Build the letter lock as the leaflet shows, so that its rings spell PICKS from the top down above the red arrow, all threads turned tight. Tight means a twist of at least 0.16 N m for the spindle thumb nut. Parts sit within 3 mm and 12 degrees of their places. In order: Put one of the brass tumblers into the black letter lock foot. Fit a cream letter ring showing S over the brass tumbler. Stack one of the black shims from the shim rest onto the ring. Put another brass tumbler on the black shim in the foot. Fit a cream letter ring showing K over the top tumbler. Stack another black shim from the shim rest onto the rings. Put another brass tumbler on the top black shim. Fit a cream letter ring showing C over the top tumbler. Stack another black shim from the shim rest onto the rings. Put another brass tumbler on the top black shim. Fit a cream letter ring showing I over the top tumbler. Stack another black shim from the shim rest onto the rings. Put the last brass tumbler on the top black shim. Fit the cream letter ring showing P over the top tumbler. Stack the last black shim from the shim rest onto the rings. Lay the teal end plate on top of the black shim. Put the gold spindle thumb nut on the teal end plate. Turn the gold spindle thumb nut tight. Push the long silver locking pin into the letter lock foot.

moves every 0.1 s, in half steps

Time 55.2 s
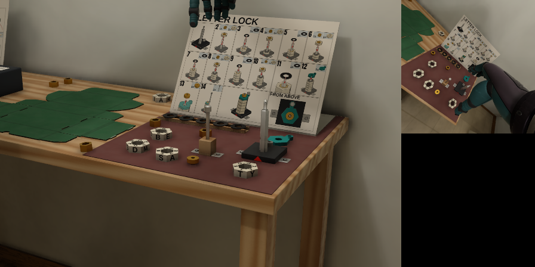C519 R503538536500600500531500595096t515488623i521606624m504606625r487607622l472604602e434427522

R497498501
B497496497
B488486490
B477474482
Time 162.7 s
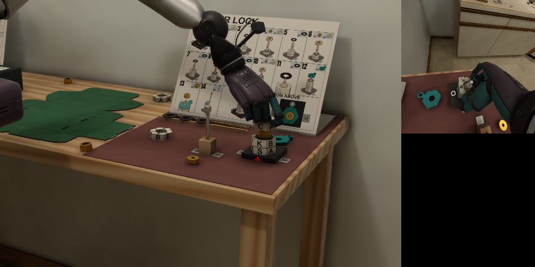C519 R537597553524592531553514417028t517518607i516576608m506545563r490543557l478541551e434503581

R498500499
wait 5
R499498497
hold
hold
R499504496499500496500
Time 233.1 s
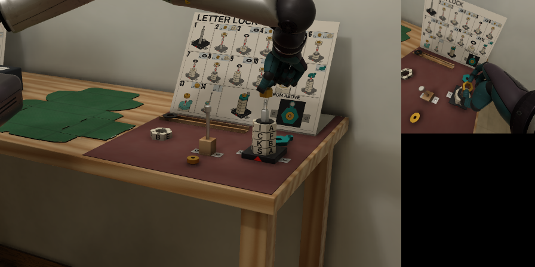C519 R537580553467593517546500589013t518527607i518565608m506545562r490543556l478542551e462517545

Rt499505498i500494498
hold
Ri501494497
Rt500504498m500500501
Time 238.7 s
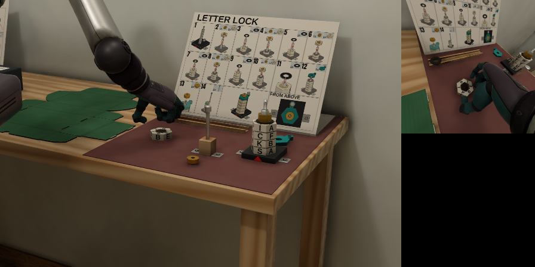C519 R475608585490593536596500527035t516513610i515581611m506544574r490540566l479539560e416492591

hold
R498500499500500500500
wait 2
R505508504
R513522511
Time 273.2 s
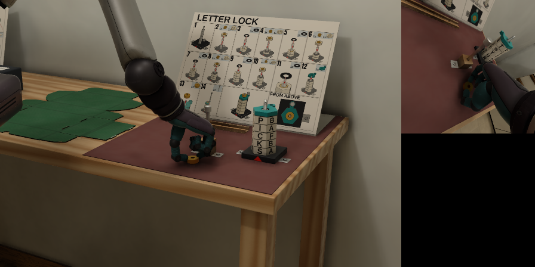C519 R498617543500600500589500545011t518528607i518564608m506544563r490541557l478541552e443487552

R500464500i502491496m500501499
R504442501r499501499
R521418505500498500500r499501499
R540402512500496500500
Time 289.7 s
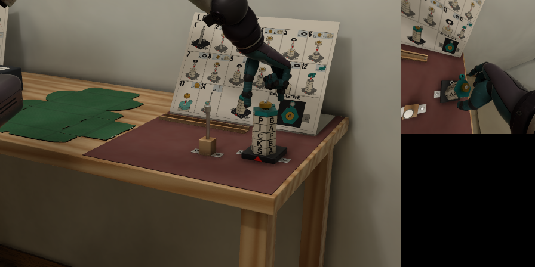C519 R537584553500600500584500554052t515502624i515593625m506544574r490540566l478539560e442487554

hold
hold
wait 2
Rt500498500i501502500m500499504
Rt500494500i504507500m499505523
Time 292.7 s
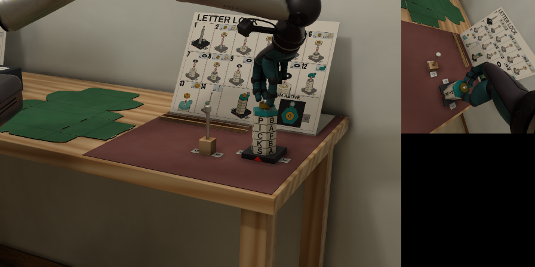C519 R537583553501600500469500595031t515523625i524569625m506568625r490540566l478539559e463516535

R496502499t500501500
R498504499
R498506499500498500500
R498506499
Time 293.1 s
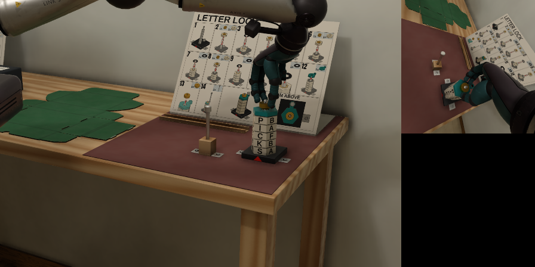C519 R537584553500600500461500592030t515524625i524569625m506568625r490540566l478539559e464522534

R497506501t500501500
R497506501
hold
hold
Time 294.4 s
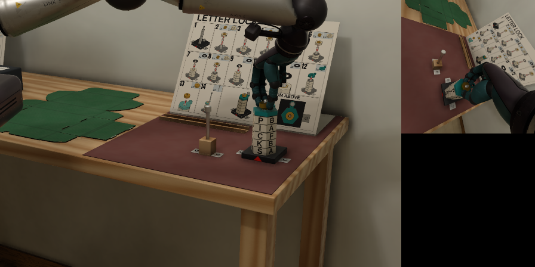C519 R537586553500600500461500592017t515531624i525563625m506563624r490540563l479540557e465522534

Rt505540480r500500497
Rt504538481m499484492r500500497l500500498
Rt504535484i496483494m499485493r500500497l501501498
R495498502t504531486i496485494m500487494r500500497l501501498
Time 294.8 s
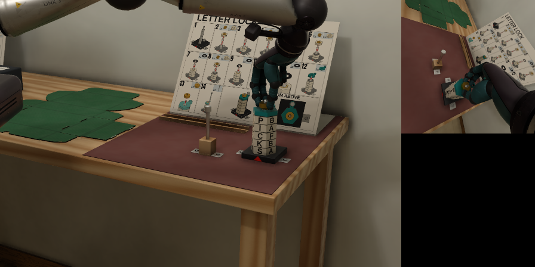C519 R537586553500600500462500592016t514532624i525563625m505562624r490540560l479540554e465522534

Rt504529488i496486495m501489495l500501498
Rt504527490i497487496m501490496r500501498l500500498
Rt504525490i497488496m500491496l500501498
R495498502500510500500t504525491
R495498502502522501500t503524491r499501499l500501499e489466513
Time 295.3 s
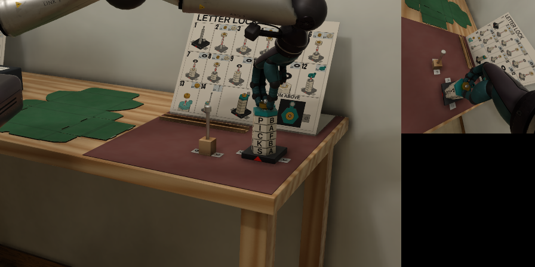C519 R537586553500600500462500593017t515531624i524564625m506562624r491541557l479541551e464521534

R495498502502538501500t503525491
R497498501500550500500t504526490r499501499
R497498503500548500500
R497498503500540500500t505527489i497487495m500490495r500502499
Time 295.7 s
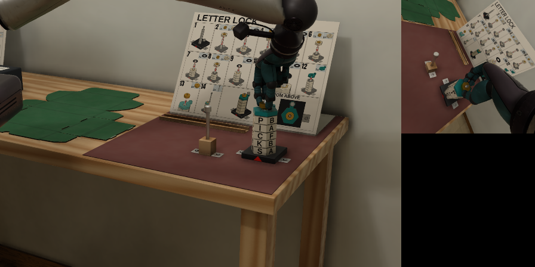C519 R537586553500600500484500599017t514531624i524563625m506562624r490542556l478542551e461512537

R497498503500532500500t505528489i497486495m500489496
R497498503501526498500t505529488
R497498503501524498500t505530488i498485495m500488495
R497498503501522498500
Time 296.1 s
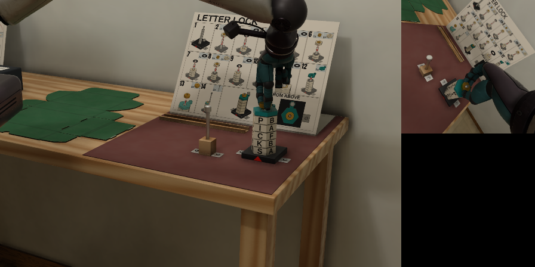C519 R537586553500600500499500600017t514531624i524563625m505562624r490543556l478542551e459506538

R497498503500522500500
R497498503500524500500t505528489i497486495m500489495
R497498503500524500500
R497498503500524500500t506527490i497487496m500490496
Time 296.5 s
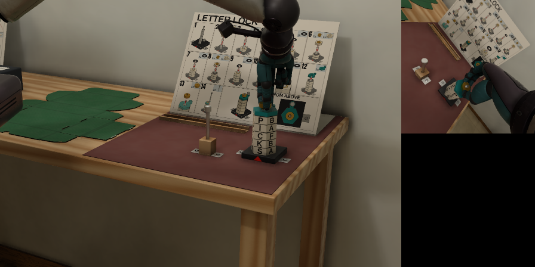C519 R537586553500600500512500599017t513531624i525563625m505562624r490543556l478542551e457503540

R497498503500522500500
R497498503500524500500
R497498503500534500500t506526490
R499498504500546500500t505525491i497487495m500491496
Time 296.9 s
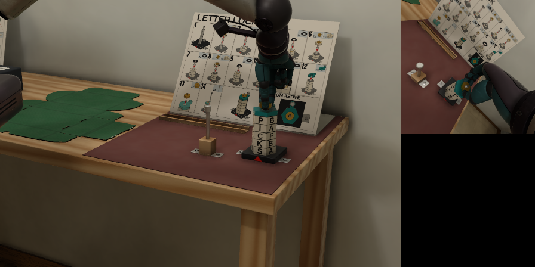C519 R537586553500600500525500597017t514531624i525563625m505562624r490543556l478542551e454499541

R497498503500546500500i497488495
R497498503500540500500t505524491
R497498503501530498500t505525491
R499498504501526498500t505527490i497487496m500490496e487484519
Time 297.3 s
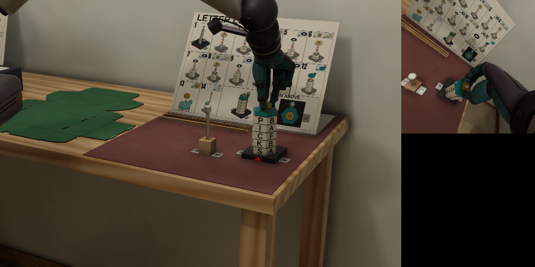C519 R537586553500600500546500589017t514531624i524563625m505562624r490543556l478542551e451494543

R499498504500524500500t506529488i497486495
R499498504500524500500
R499498504500536500500
R499498504500548500500t505528489
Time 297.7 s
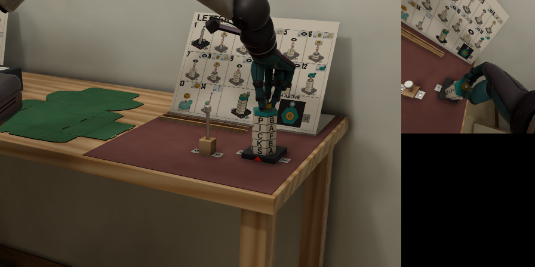C519 R537586553500600500558500582017t515531624i524563625m505562624r490543556l478542551e449492546

R499498504500560500500
R499498504501564498500
R499498504501568498500
R499498504501568498500
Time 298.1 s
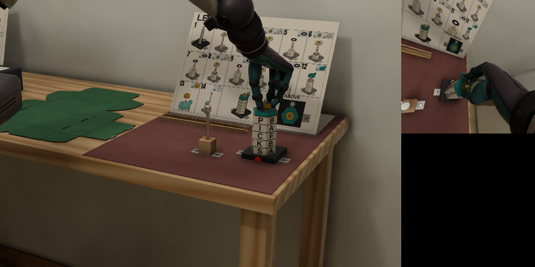C519 R537586553500600500581500559017t515531624i524563625m505562624r490543556l478542551e444488552

R499498504500568500500
R499498504500568500500e468502573
R499498504500568500500
R499498502500568500500t504527489m501491496
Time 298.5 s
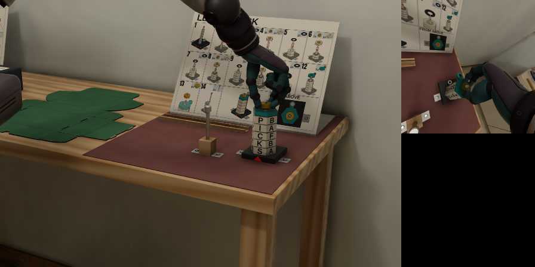C519 R537586553499600500597501526017t514531624i524563625m505562624r490543556l478542551e439487562

R501498503499568497500
R501498503499568497500
R500498500499568497500
R500498500499570497500t510527489m500489495
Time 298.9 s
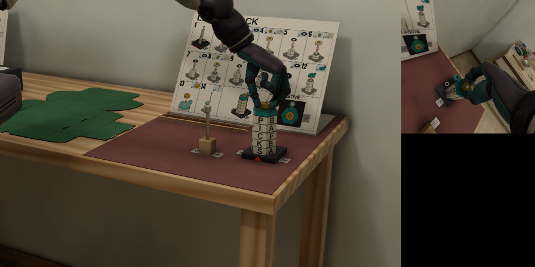C519 R537586553499600500600501490016t510531624i524562624m506563625r490543556l478542551e435494577

R500498500500570500500e473602607
R500496500498568499500
R500496500498556499500t513528489m499488495
R499496502499544497500
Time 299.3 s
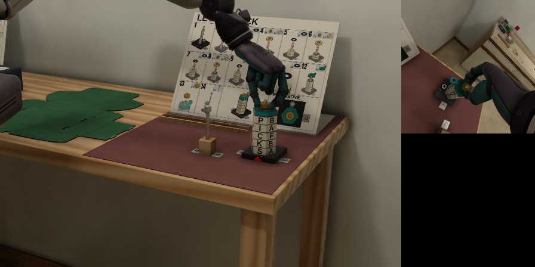C519 R537586553499600500590501457016t508532623i524562624m507563624r490543556l478542551e432508591

R499496502499534497500t516528489i497486495
R500496500501528498500
R499496502500524500500t518527489
R499496502500524500500
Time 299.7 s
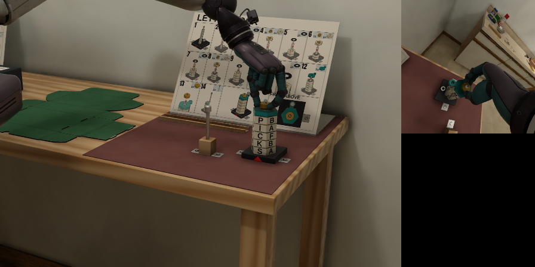C519 R537586553500600500582500443015t508532623i524562624m507563624r490543556l478542551e431515595

R498498499500498500500
Rt520527489i497487495
hold
hold
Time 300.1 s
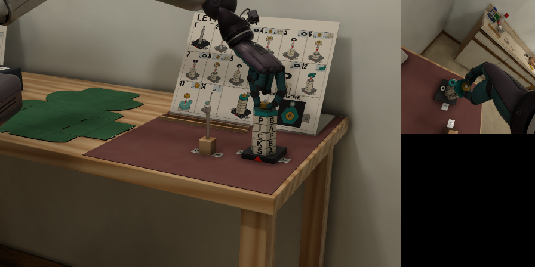C519 R537586553500600500582500443016t510532623i523563625m507563624r490543556l478542551e431514595

hold
R498498499500500500500
hold
hold
hold
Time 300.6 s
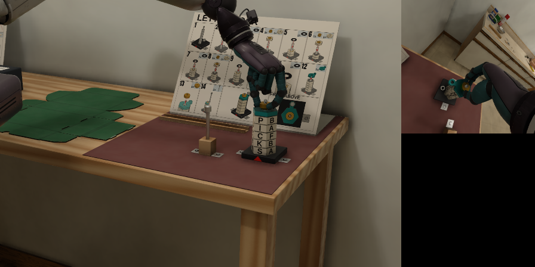C519 R537586553500600500583500444017t511531624i523563625m507562624r490543556l478542551e431514595

Rt514526490i498486495m499490496
Rt508512497i499494498m499495498
Rt500499500i500501500m500501500
Rt500497500i500503500m500503500
Rt501496500i500504500m501504500
Rt501497500i500504500m500504500
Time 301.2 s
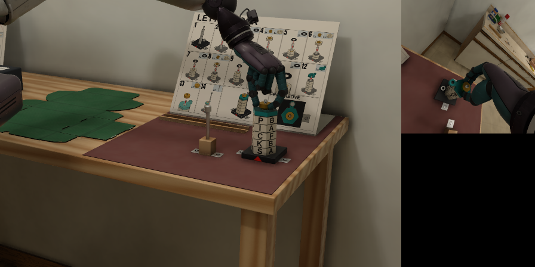C519 R537586553500600500583500444024t511528624i523567625m507566624r490543556l478542551e431514595

Rt501498500i500501500
Rt502497500m500501500r500499502l500499501
Rt503496500i500502500m500502500r500498506l501498505
R499494497t503495501i500504501m499504501r500499504l500499504
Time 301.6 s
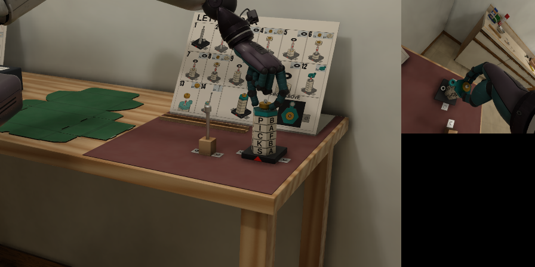C519 R537586553500600500583500444030t513524624i523569625m507569624r490542560l479540554e431514595

R499486497r500497504l500499503
R499474497t501495500i500505500m499505500r500498504l501498503
R499464497i500504500m500504500
R498466499l501499502
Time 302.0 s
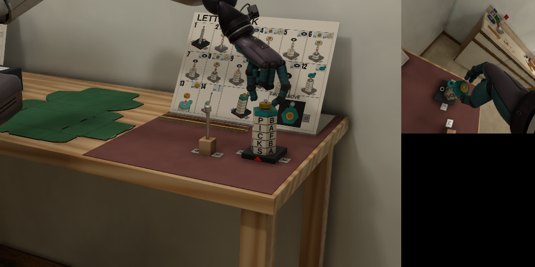C519 R537582553500600500583500444041t514519624i523574625m506575625r490539564l479538557e431513595

Rr500500502l500500501
Rl500500501
Rr500501501
Rr500501501l500501501
hold
R497498497
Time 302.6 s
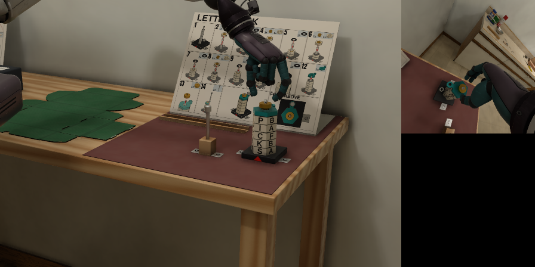C519 R537580553500600500583500444042t514518624i523575626m506575625r490540566l479539559e430512594

Rt501498501i500503501m500498499
Rt500491502i498512502m499486492
Rt500480501i495522500m499472474
Rt500475499i493524498m500473463
Rt501480497i494518496m501486465
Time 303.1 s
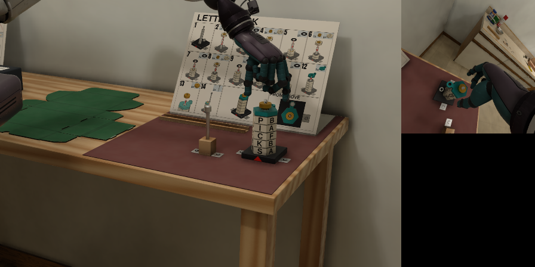C519 R537580553500600500583500444058t515499625i519597626m505548599r490540566l479539559e430512594

Rm501498479
Rt500495499m500498491
Rm500499494
Rt500502501i500498501
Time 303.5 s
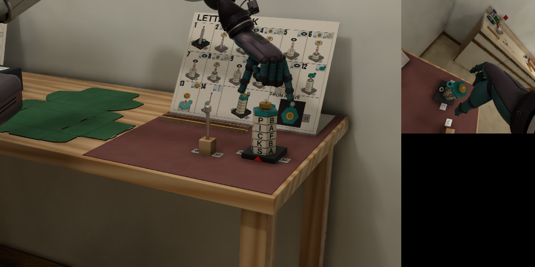C519 R537580553500600500583500444072t515487623i515606623m506543577r490540566l479539559e430512594

R494494498t500512501i500482499
R492492499t500513501i500482498
R487488500t500511500i500487494
R485486499t500509495i501488484
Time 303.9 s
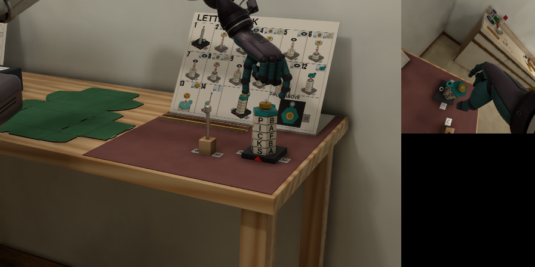C519 R536580553500600500583500444050t515501624i515587621m506544574r490540566l479539559e429511595

R481486500t500511488i501489486
R477488500501498498500t501512484i501490491
R470490502t501510487i501491498
R463492502500496500500t501512493i500495500
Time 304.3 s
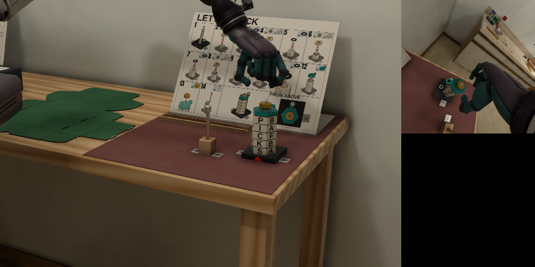C519 R533578553500600500583500444027t516516609i517573608m506544574r490540566l479539559e427509595

R458492504500496500500i501495500
R454494503500494500500t500505499i500499499
R451496502t500503498i501493497m500500498r500500499l500500499e463478510
R448498503500494500500t500499500i500497500m501500500r500499500l501500500e458476511
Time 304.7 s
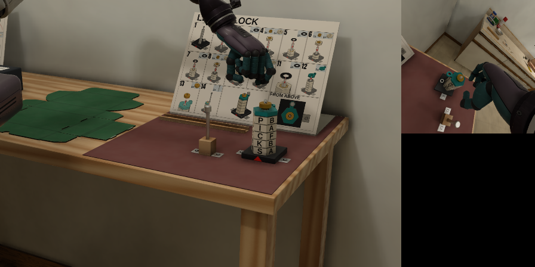C519 R527577554500600500584500446016t517525606i517567607m506544574r490540566l478539559e421504597

R446502504500494500500t501502500r500500501e458478511
R444504504t501503501m500500501r500500501l500500501
R442506503502494501500t500502500i500498500
R442508503t501509497i502490496m500500498r500500497l500500498
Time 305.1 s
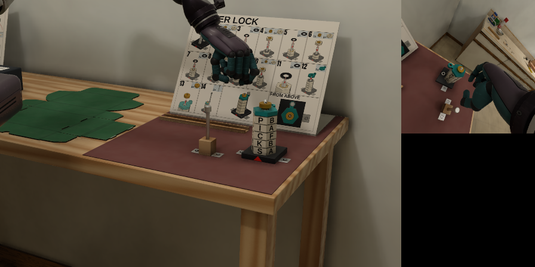C519 R518578555500600500586500449013t517527606i517565608m506544574r490540566l479539560e414501598

R446510504500494500500t500501500i500499500m499500500r500500499l501500500
R450512504i499503501m500500501
R454514503500496500500r500500501l500500501
R457516502500496500500
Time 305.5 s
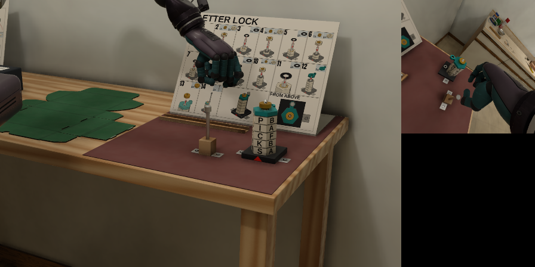C519 R510580556501600500587499451011t517529606i518565608m506543574r490540566l479539559e408497599

R461516503i500501500
R468516501500496500500
R474516501
R481516500
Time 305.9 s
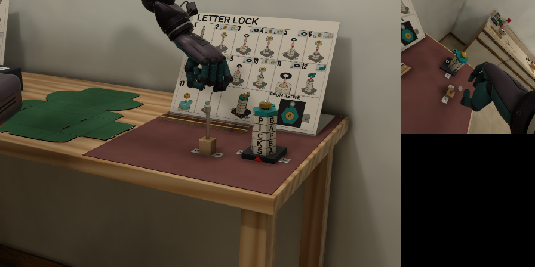C519 R505582557501600500588499453012t517528606i518566608m506544575r490540566l479539559e405495599

R485516499
R488516498
R492512499500498500500
hold
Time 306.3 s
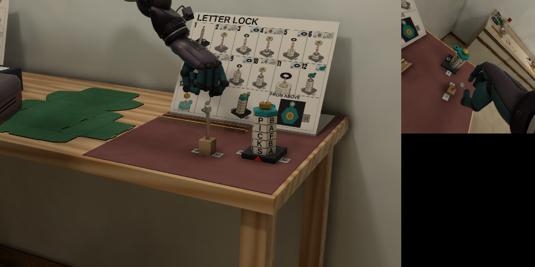C519 R503585557500600500588500453012t517528606i518566608m506544575r490540566l479539559e404494599

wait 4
R499500497
R499500496
hold
hold
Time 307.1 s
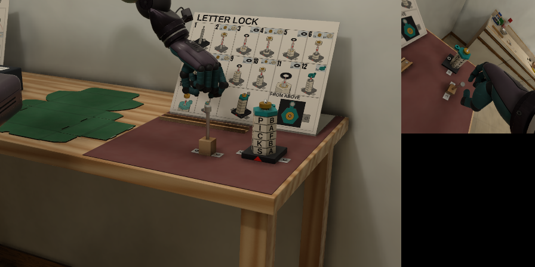C519 R503586557500600500589500454012t517528606i518566608m506544575r490540566l479539559e405494598

hold
R511510500e513514505
R521520501e523522506
R521532501
